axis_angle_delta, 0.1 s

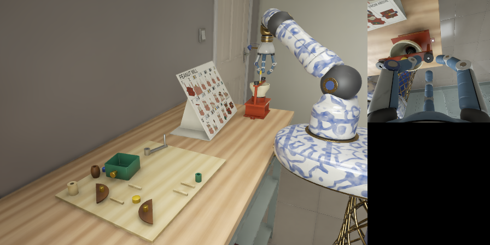R 409 -482 217, 1 0 -100, -64 -77 -1, 35, tips 0 -26 146, 22 12 146, -22 13 146. Base. Camera 79 968 475, 46 -81 -35, -87 -49 -2

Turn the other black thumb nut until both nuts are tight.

position: 0.0 0.0 2.0; rotation: 0.03 0.01 1.00 2.5; gripper: 3.6; thumb: 0.0 -0.1 0.0; index: 0.1 0.1 0.0; middle: -0.2 0.0 0.0
base: 0.0 0.0 0.0
